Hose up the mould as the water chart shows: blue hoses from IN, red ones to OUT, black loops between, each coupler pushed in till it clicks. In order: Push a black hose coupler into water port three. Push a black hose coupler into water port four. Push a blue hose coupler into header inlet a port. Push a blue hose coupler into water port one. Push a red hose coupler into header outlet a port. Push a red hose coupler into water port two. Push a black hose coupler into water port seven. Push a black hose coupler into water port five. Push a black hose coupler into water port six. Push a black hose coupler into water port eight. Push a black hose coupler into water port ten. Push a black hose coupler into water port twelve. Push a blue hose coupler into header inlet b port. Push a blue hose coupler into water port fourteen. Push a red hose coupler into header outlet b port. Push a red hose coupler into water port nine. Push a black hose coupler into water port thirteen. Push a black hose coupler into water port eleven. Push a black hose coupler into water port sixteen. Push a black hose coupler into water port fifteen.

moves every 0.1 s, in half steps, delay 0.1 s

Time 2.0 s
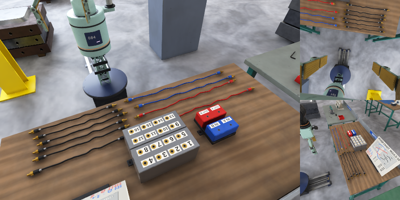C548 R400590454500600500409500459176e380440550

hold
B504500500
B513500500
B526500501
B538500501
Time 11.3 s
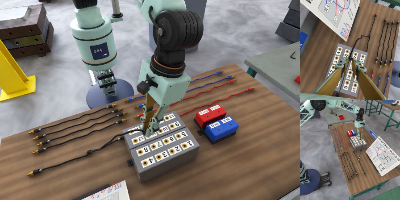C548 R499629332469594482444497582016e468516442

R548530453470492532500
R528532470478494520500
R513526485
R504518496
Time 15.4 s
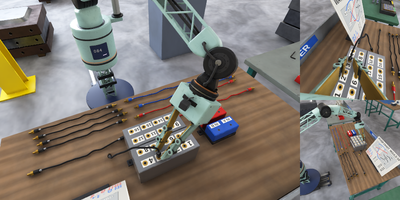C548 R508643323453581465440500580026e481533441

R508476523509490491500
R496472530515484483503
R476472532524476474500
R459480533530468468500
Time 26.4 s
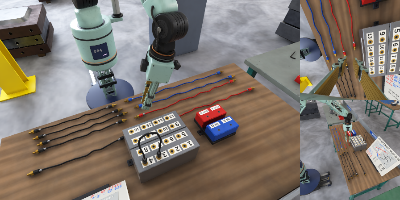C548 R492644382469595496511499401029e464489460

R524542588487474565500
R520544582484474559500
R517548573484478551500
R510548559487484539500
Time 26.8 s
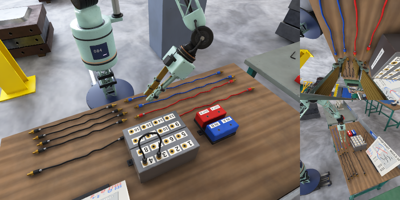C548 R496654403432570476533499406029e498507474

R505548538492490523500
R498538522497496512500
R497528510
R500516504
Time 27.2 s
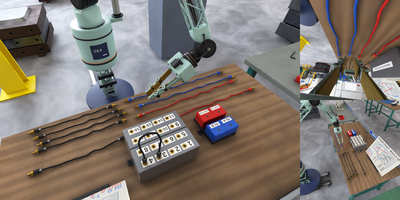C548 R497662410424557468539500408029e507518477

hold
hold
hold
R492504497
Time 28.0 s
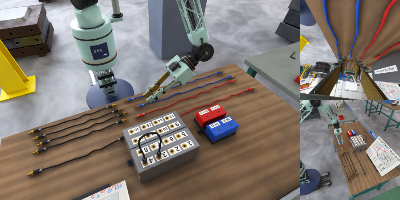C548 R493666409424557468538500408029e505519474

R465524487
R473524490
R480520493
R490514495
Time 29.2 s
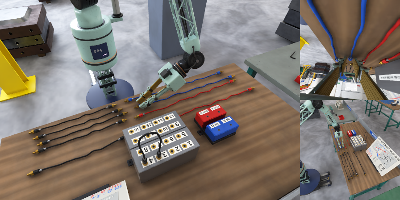C548 R485672406425558468539500408020e503521469

hold
hold
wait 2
R504492496
R513480491502500498500
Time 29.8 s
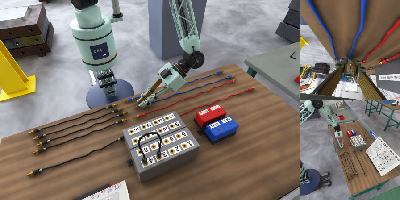C548 R485672406425558468538500408016e503521469

R527462482507502486500
R540446471512504473500
R555430456517506457500
R572422445522508443500
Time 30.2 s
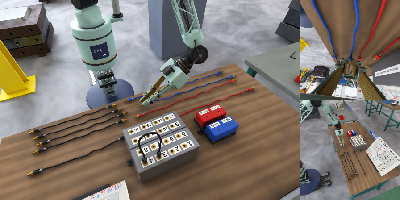C548 R492663401432568473537500407016e494508469

R581420440525510434500
R589426438525512430500
R597436441521512429500
R604446446519512431500
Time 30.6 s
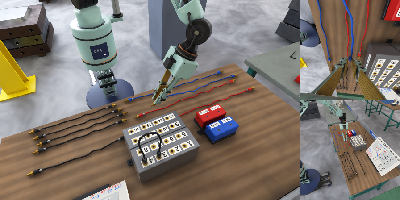C548 R510647389466594491530502405016e475493464

R610456448517510433500
R616468448515510435500
R620484447512506441500
R622496447512502447500
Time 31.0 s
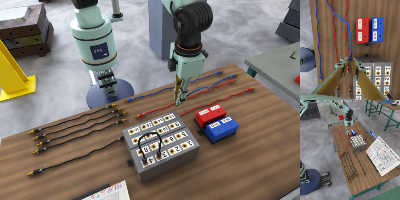C548 R534638378507600504523502403016e467495456

R626508447510500449500
R626514449510500451500
R624518449508500452500
R616520452507500454500
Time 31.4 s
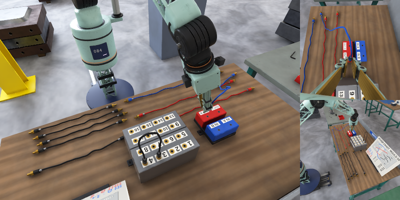C548 R557639369533594511525503403016e469508447

R593524461505500460500
R566526471504502468500
R539524483
R517518493499502488500
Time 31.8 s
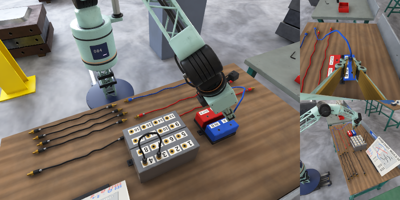C548 R577644360554582517526503404016e472530436

R504510500
hold
hold
hold
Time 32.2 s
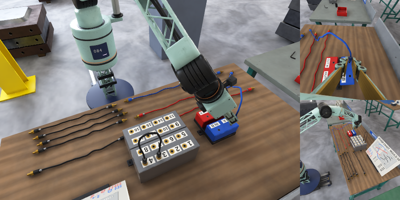C548 R579646360558580516526501403016e471529436

hold
hold
R500508500
R500514500502500498500
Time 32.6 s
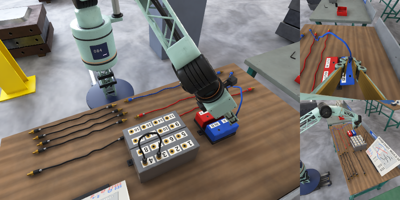C548 R579646360557580516526501403016e472530436

R500516500
R498514500
R498514500
R500516500
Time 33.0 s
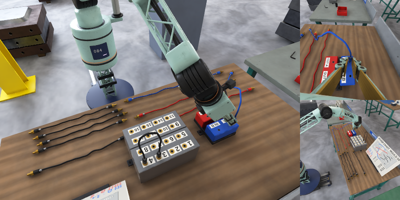C548 R578650360558580517526502403016e472532435

R500514500
R500518500
R500522500
R500524500
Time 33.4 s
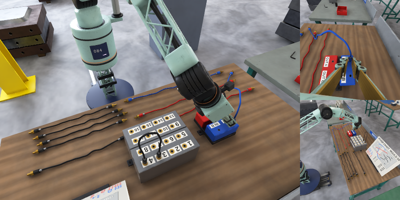C548 R579652360559579517526501403016e472533434

R500524500
R500528500
hold
hold
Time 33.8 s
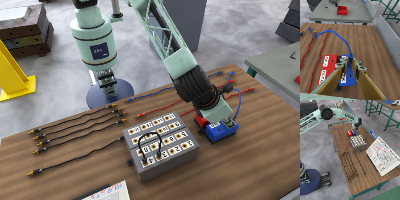C548 R579653360559579517526502403016e472535434

R500508500
R500500500
R500498500
hold
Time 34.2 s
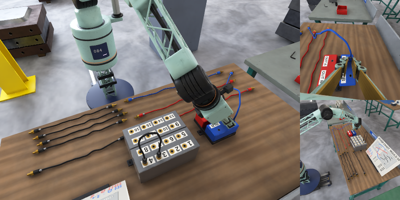C548 R579653360558580517526502403016e472534434

hold
hold
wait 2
R498498500
hold
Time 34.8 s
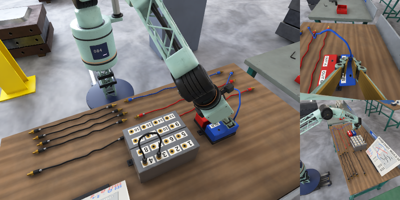C548 R579653360558580517526502403016e472534434

hold
R500498500500500500510
hold
hold
hold
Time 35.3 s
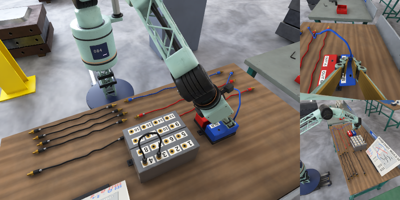C548 R579653360558580517526501403022e472534435

hold
hold
R496496500
R488490497
R474478496
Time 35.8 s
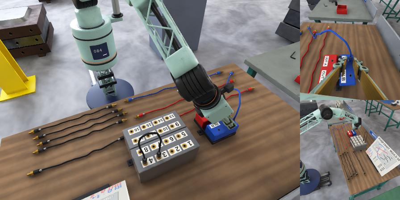C548 R578652359558580517526501403026e471533435

R460464493500502502500
R456454501499508508503
R461454517497516514500
R475466536496526522500
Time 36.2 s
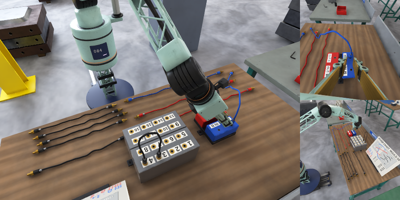C548 R570645359557581513521501402026e466519438

R488478551498532530500
R498488558499534534500
R504492558500534532500
R504490554500532530500
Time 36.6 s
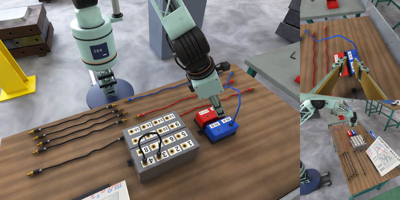C548 R567641370544590501497502400029e471503453

R504492554502532530500
R504494554506532531500
R506494559508532531500
R505492563510536533500
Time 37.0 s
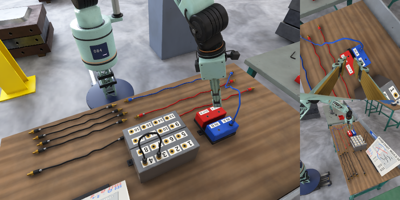C548 R567639381526597495473502404029e479498463

R505492569513540535500
R507494573517546535500
R510496579519550536500
R516502583524554532500
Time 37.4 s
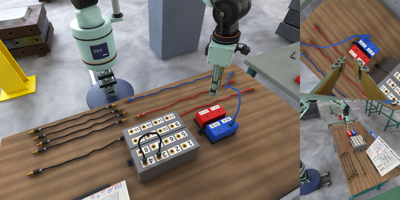C548 R568637396503600501443502418029e490503469

R526512582526558528500
R534522579526560524500
R542530577527562518500
R545534575527564512500
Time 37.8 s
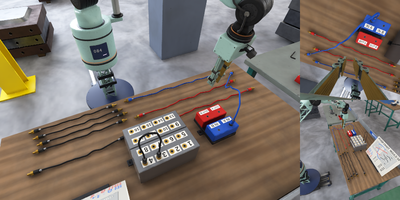C548 R574639414489598519414500450029e500517469

R549536574529564508500
R551536572534562505500
R555538566538560501500
R558538560542560497500
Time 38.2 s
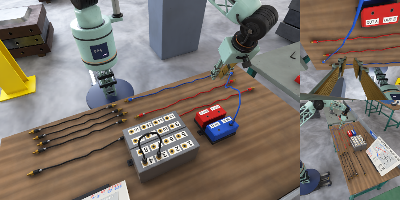C548 R584646429497591542400499494029e503528465

R562540559545558491500
R564540557545556485500
R564540553544556481500
R560538551538552481500
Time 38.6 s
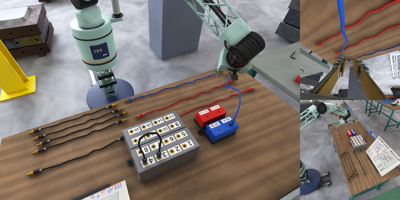C548 R598655442522575563406499534029e502536459

R555534548530544480500
R549528542521532484500
R540524535511520491500
R530518526504510494500
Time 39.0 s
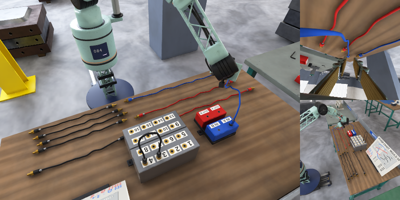C548 R609661452546559566418499558029e503538459

R519512519
R509508509
hold
hold
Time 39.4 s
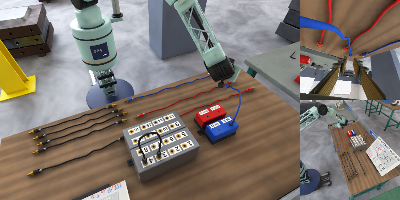C548 R612663455549557566420500560029e504538460

hold
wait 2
R502502502
hold
hold
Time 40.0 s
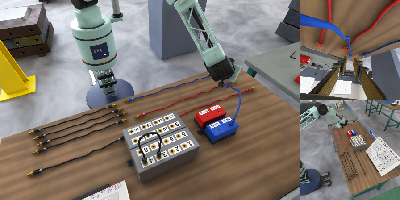C548 R612664455549557566420500560030e504539460

hold
R504502504
R509506511500498500500
R516514521500496500500
R520518528500496500500
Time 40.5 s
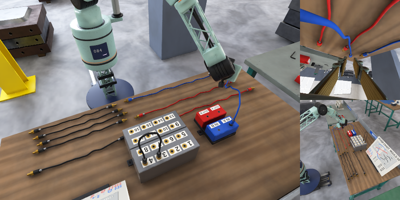C548 R614665457549557566419500559030e506540461

R522522532500496500500
R520524530500496500500
R516526523
R511520515
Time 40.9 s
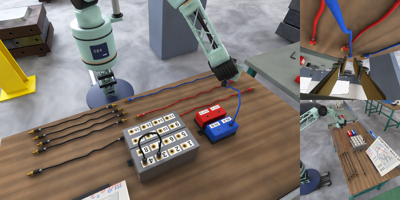C548 R618670463546557568417499556029e510545464

R507512509
R504508506
R502504502
hold
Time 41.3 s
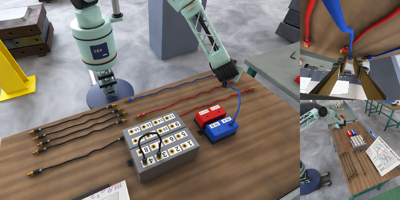C548 R620672465546557568418500557029e511547464

R500500500
R500500502500500500470
hold
R500500500
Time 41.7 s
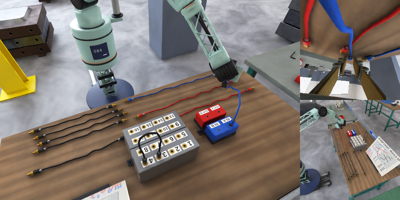C548 R620672465546557568418500557029e511547464

hold
hold
hold
hold
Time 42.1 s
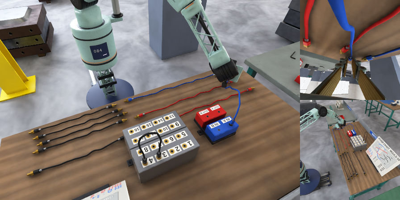C548 R620672465546557568418500557016e511547464

hold
R498492496
R493482489498498502500
R478470474492490505500
R463462457485480509500
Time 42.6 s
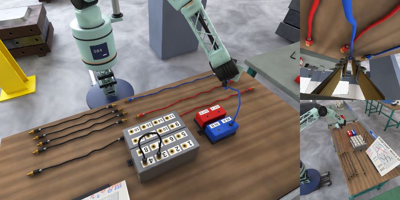C548 R618670464545558567417500556016e510545464

R442458440477466514500
R425458428471456516500
R414460419463448517500
R408460415459446515500
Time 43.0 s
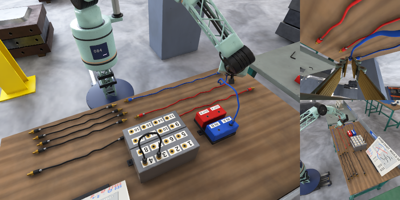C548 R603660448520576562404502529016e507539463

R408460413455444513500
R408462411453442509500
R412464409454442505500
R413466407454442501500
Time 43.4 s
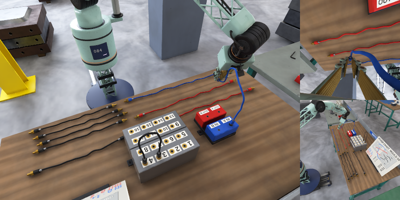C548 R583652429498592539401503489016e503526466

R415466405454442497500
R417464404455442491500
R419464404455444487500
R419464406459446483500
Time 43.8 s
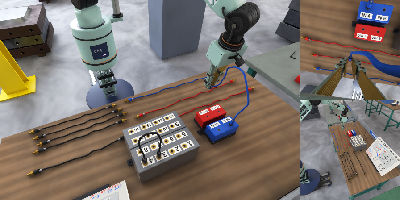C548 R568646411496599513412502453016e496510469

R423466408463448479500
R427470408468454478500
R433474407474466478500
R439476403480478478500
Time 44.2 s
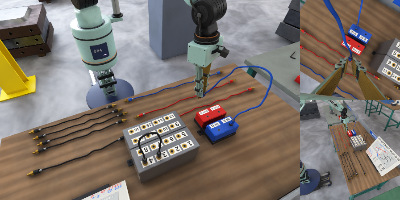C548 R550639389514598488436499423016e474487470

R442478393482488479500
R442480387482494479500
R442484387482498479500
R446484388484498479500
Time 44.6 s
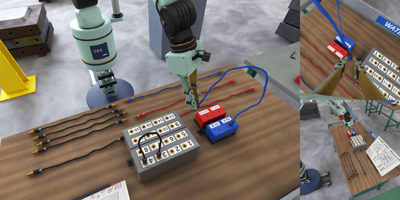C548 R538635365530593478441499419016e460484461

R448484392483498481500
R451486398483500481500
R457492409485500481500
R464500421487500485500
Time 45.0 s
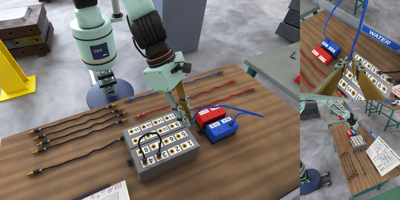C548 R528632344542586470442499419016e449487452

R475512438489500489500
R485520457493500491500
R496520478
R501514492
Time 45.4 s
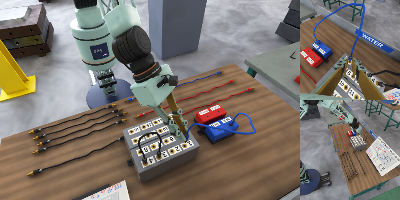C548 R524636334547582466443500418016e445492445

R500508500498502500500
R500504500
hold
hold
